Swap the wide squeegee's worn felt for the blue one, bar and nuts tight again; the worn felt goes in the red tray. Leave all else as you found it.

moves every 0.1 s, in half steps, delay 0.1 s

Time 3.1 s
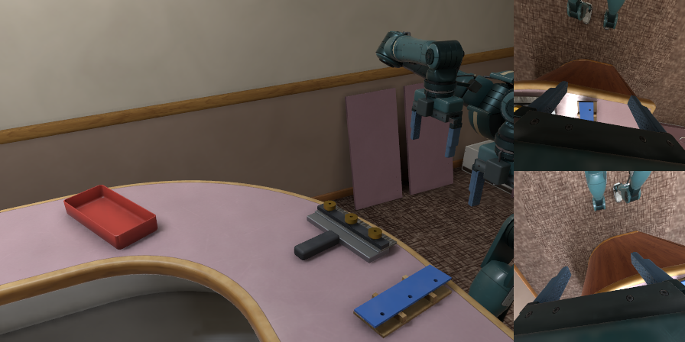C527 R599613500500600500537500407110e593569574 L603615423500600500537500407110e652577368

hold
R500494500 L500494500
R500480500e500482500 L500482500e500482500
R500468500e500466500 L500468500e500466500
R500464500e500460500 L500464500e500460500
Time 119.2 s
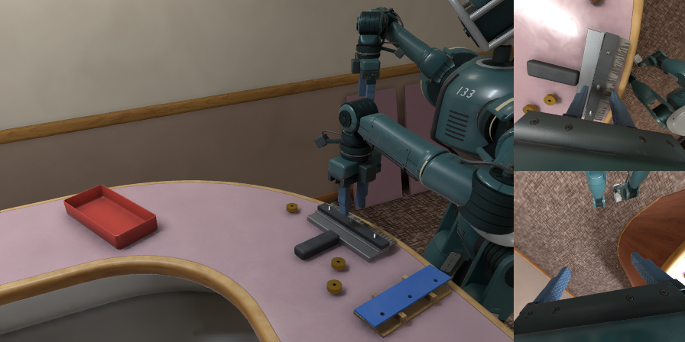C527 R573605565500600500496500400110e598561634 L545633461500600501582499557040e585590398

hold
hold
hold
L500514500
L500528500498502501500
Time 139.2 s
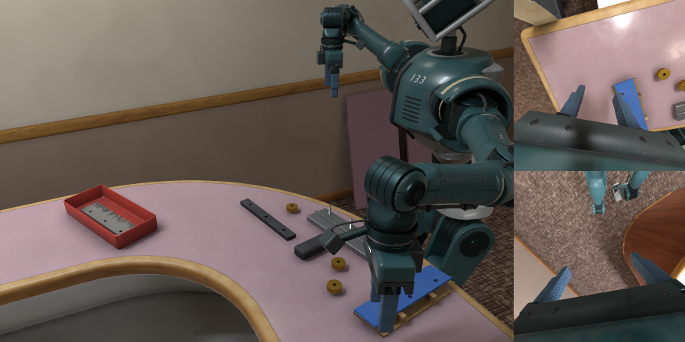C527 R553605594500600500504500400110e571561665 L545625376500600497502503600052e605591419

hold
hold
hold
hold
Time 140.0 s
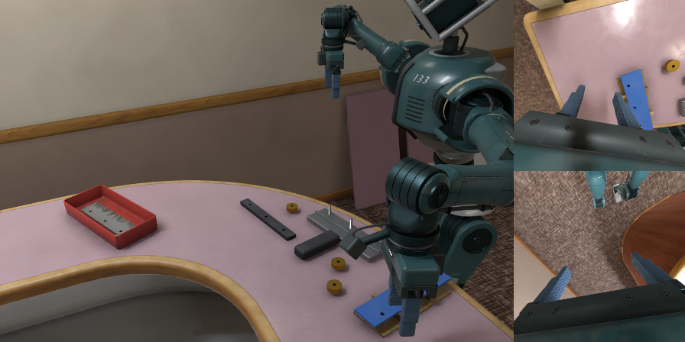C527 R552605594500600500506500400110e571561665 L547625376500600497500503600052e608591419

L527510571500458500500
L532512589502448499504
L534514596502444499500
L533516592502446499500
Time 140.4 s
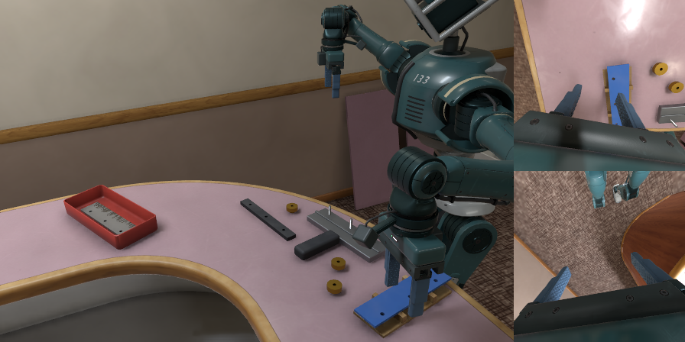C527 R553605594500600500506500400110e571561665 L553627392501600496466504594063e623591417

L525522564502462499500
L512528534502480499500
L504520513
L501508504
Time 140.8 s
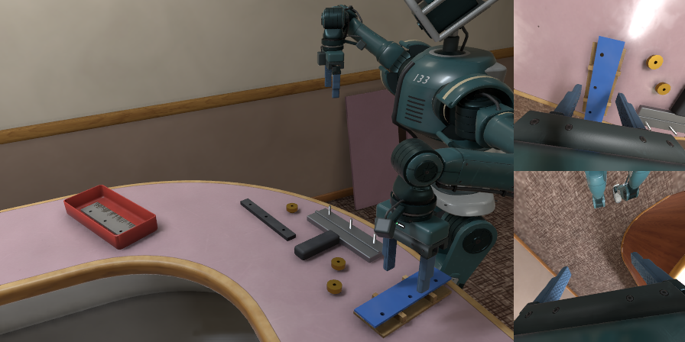C527 R553605594500600500506500400110e571561665 L557632404502600497445504583063e629590418

hold
hold
hold
L503514503500498500500
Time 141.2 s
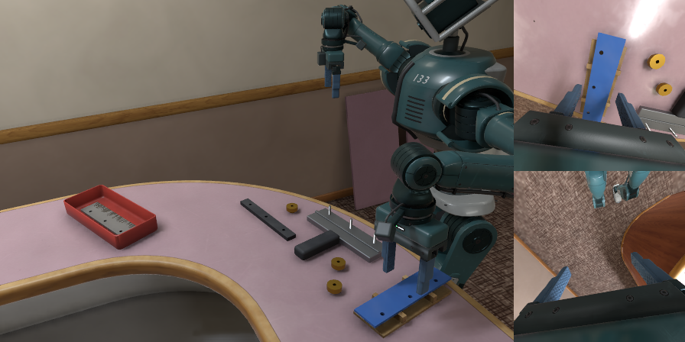C527 R553605594500600500506500400110e571561665 L557633404502600497445504583063e629590418

L508528506
L505534503501498502500
L502532499
L500522500
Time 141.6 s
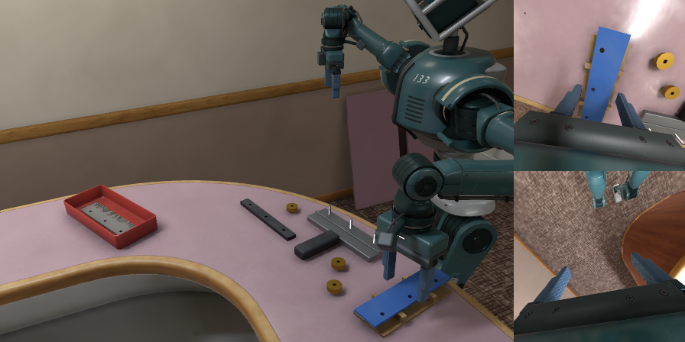C527 R553605594500600500506500400110e571561665 L559640405502600498444503583063e631590418

L501512502
hold
L500502500
L499500498500500500497
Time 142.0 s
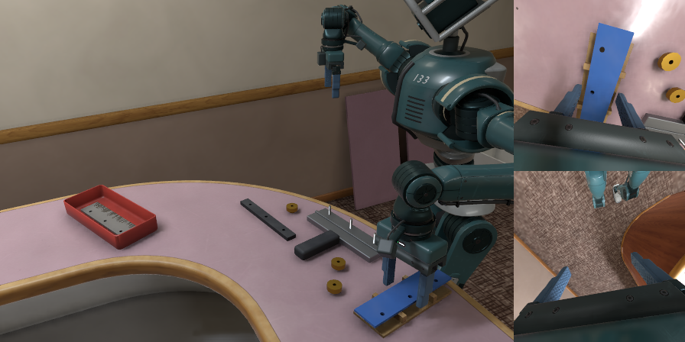C527 R553605594500600500506500400110e571561665 L558641405502600497444503583063e632590418

hold
L500500500500500500497
hold
L500500500500500500497
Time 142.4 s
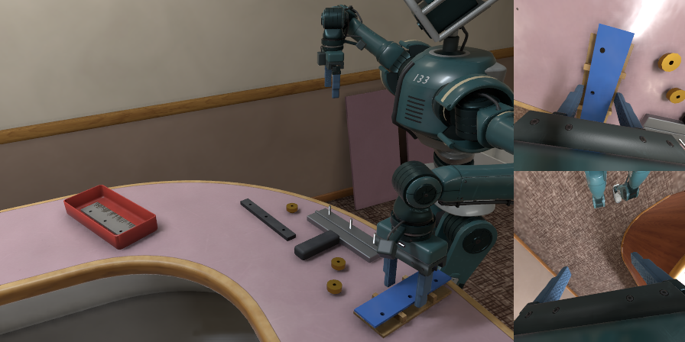C527 R553605594500600500506500400110e571561665 L558641405502600497444503583054e632590418

hold
L500500500500500500497
hold
L500500500500500500497
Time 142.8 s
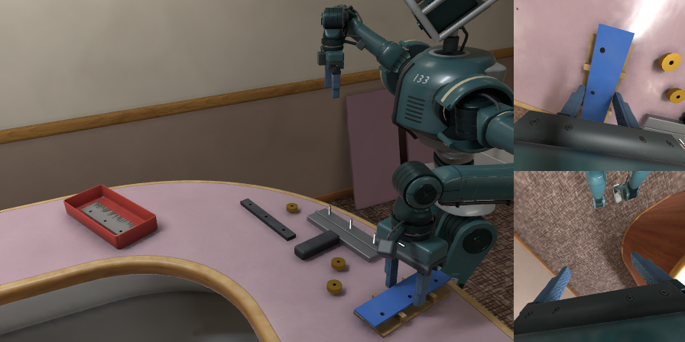C527 R553605594500600500506500400110e571561665 L558641405502600497444503583048e632590418

hold
L500500500500500500497
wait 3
L500488500
L501472502500502500500
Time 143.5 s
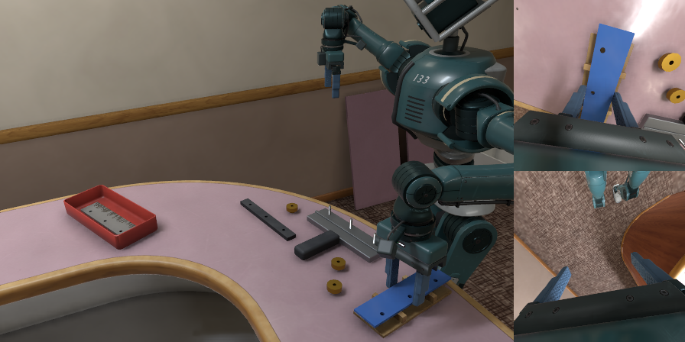C527 R552605594500600500506500400110e571561665 L558639405502600498444503583048e632590418

L499450511500508500500
L498438523500518500500
L495456554500540500500
L493484583500562500500
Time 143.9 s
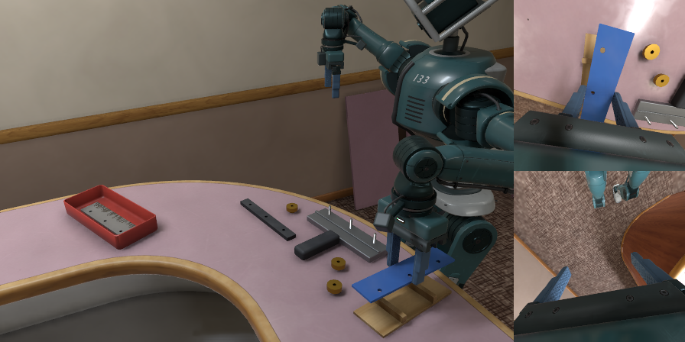C527 R553605594500600500506500400110e571561665 L558629411501600497458503591048e631590418

L493498596499574498500
L493500598500576500500
L491500598500574500500
L491500598500574500500
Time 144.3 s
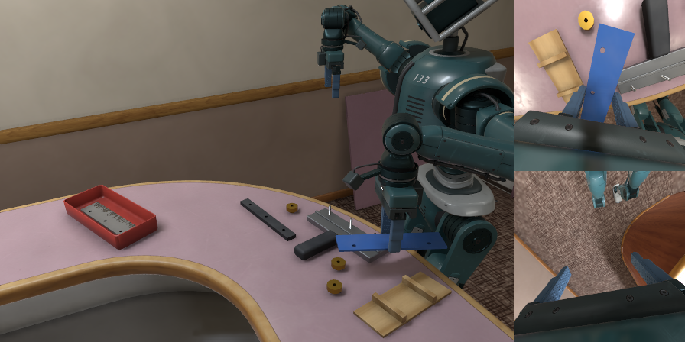C527 R553605594500600500506500400110e571561665 L556629433499600497514504599048e628590418

L491500598500574500500
L491500598502574499500
L493502596502574499500
L493502590500568500500
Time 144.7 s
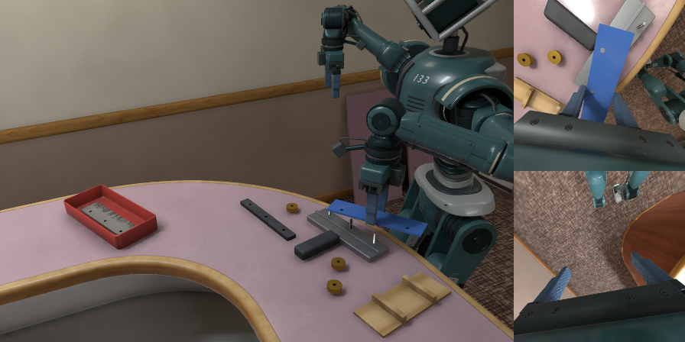C527 R553605594500600500506500400110e571561665 L554629457497600498571503571048e618592417

L496512566500548500500
Re500500500 L496520537502528499500e480498502
L498514513
L499504502
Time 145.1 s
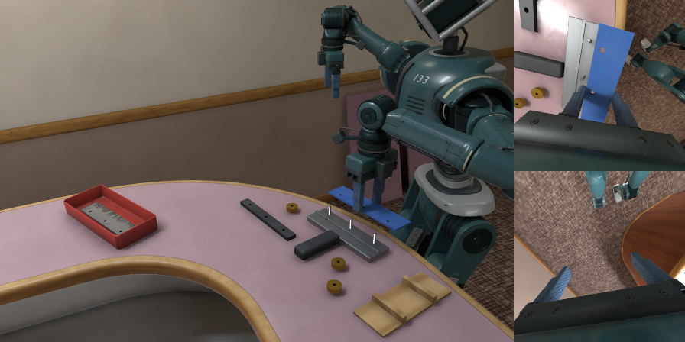C527 R552605594500600500506500400110e571561665 L554632464497600499583503556048e611592418

hold
L500500500500500500500
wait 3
L498500499
L495502497
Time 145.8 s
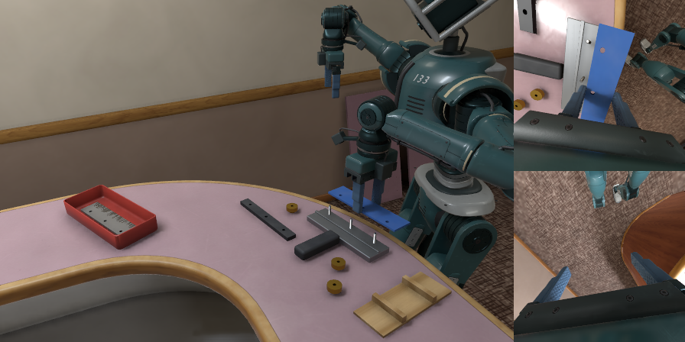C527 R553605594500600500506500400110e571561665 L554632464497600499583503556048e611592418

L491502496
L488502495
L488502495
L491504496
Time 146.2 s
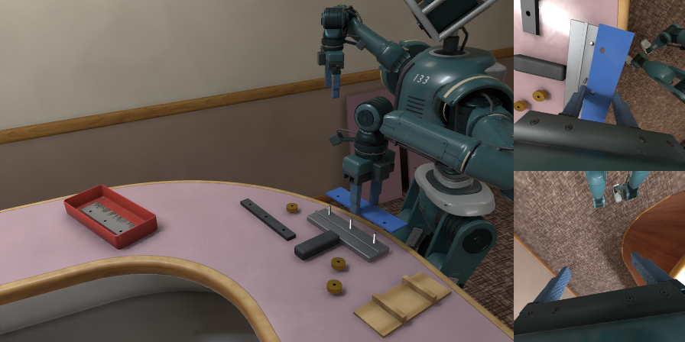C527 R552605594500600500506500400110e571561665 L551633463497600499583503556048e610592418

L491504496
L489504497
L489502497
L491502496
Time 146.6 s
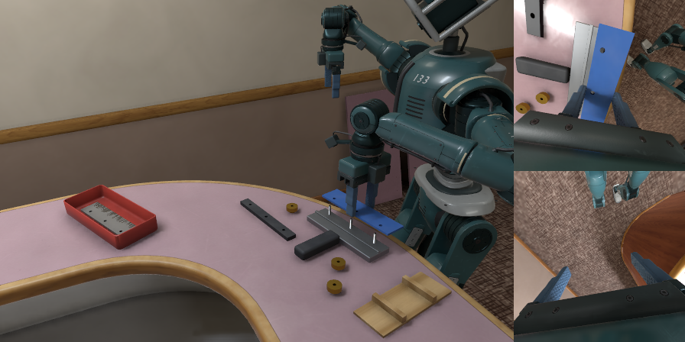C527 R552605594500600500506500400110e571561665 L549633463498600499583503556048e609593418

L491504496501500502500
L491508498
L496508499
L498510501
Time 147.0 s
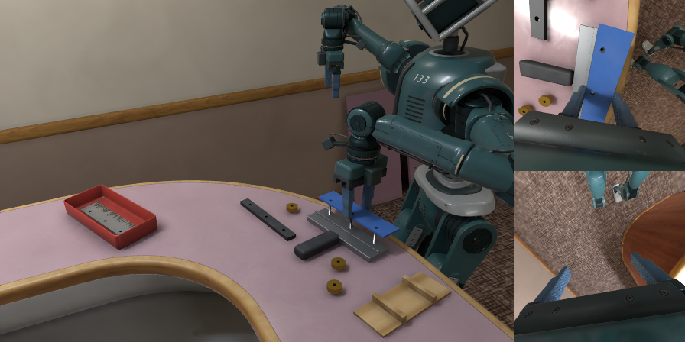C527 R552605594500600500506500400110e571561665 L547635462497600499583503556048e608593418

L500512500
L502512499
L500510500
L500510500
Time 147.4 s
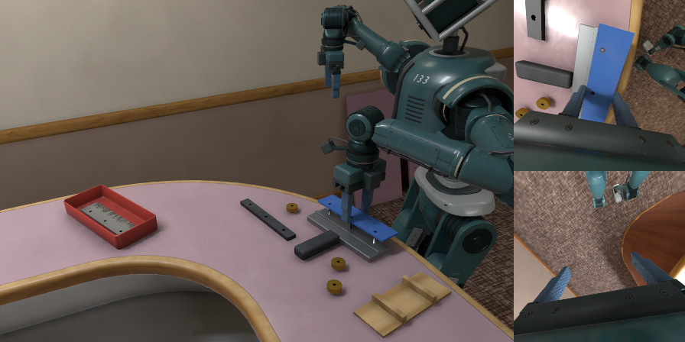C527 R553605594500600500506500400110e571561665 L547637462497600499583503556048e609593418

L500510500
L500512500
L500512500
L500510500
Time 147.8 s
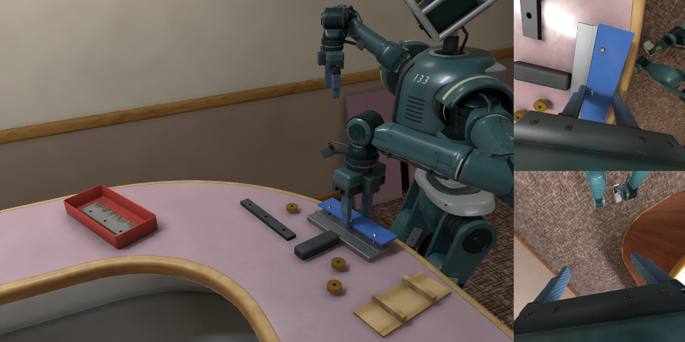C527 R553605594500600500506500400110e571561665 L547640462497600499583503556048e609594418

L500510500
L500512500
L499510498
L500506500
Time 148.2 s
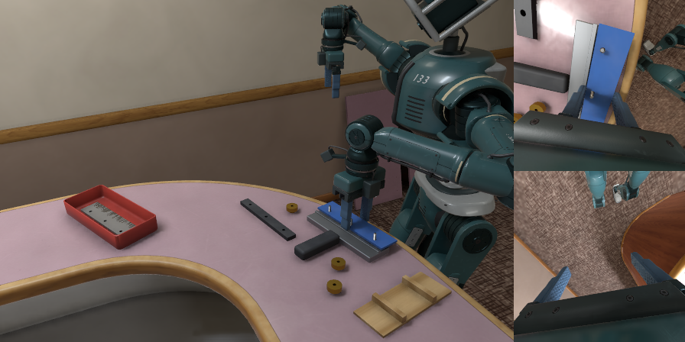C527 R553605594500600500506500400110e571561665 L547642462497600499583503556048e609594418

L500500500
hold
hold
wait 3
L500500500500500500508
